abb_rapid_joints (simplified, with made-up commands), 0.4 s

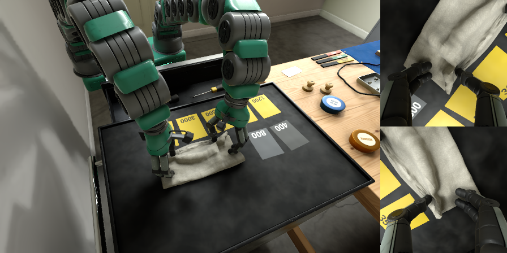R joints 1 18 -3 8 9 29 43, 797 -138 979, 13 11 -99, 77 -63 3, 44, tips 0 -31 145, 12 30 147, -12 30 146. L joints -14 22 2 2 5 33 36, 818 32 979, 10 -14 -98, -91 -42 -4, 44, tips 0 31 145, 12 -30 146, -12 -30 146. Camera 1060 -236 1474, -54 33 -77, 50 87 2
T_ROB_R: MoveAbsJ [1.0,17.9,-2.7,8.1,9.0,28.6,42.9], v10, fine, tool0;
T_ROB_R: g_MoveTo 44.3;
T_ROB_R: Set_thumb [0.0,-31.3,145.3];
T_ROB_R: Set_index [11.5,30.5,146.7];
T_ROB_R: Set_middle [-11.5,29.7,146.3];
T_ROB_L: MoveAbsJ [-13.5,22.0,2.0,1.8,5.3,33.2,35.5], v10, fine, tool0;
T_ROB_L: g_MoveTo 44.3;
T_ROB_L: Set_thumb [0.0,31.1,145.3];
T_ROB_L: Set_index [11.5,-30.3,146.4];
T_ROB_L: Set_middle [-11.5,-30.2,146.1];

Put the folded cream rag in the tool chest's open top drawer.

T_ROB_R: MoveAbsJ [0.9,18.1,-2.7,7.9,9.0,28.6,43.0], v10, fine, tool0;
T_ROB_R: g_MoveTo 34.3;
T_ROB_R: Set_thumb [0.0,-26.2,145.3];
T_ROB_R: Set_index [11.5,25.5,146.7];
T_ROB_R: Set_middle [-11.5,24.8,146.3];
T_ROB_L: MoveAbsJ [-13.6,22.4,2.0,1.2,5.4,33.7,35.7], v10, fine, tool0;
T_ROB_L: g_MoveTo 34.5;
T_ROB_L: Set_thumb [0.0,26.1,145.3];
T_ROB_L: Set_index [11.5,-25.3,146.4];
T_ROB_L: Set_middle [-11.5,-25.0,146.3];
